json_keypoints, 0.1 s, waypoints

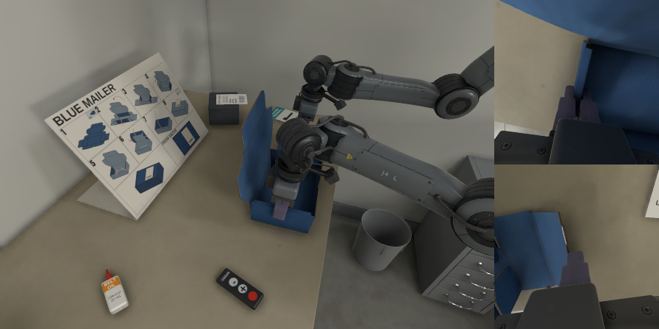R 573 -188 61, 7 -1 -100, 5 -100 1, 0. L 559 159 54, 7 5 -100, 5 -100 -4, 9. Base. Camera 499 599 582, 24 -71 -66, -94 -33 2
{"right": {"points": [564.5, -187.3, 180.2, 572.9, -178.1, 60.4, 573.8, -198.1, 60.6]}, "left": {"points": [551.5, 153.4, 173.5, 560.3, 144.3, 53.3, 558.7, 173.7, 54.6]}, "base": [0.0, 0.0, 0.000]}

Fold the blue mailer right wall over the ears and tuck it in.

{"right": {"points": [562.9, -178.6, 186.2, 571.5, -168.1, 66.5, 572.4, -188.1, 66.5]}, "left": {"points": [548.3, 151.9, 165.5, 557.2, 147.9, 45.4, 556.1, 167.8, 46.4]}, "base": [0.0, 0.6, 0.000]}
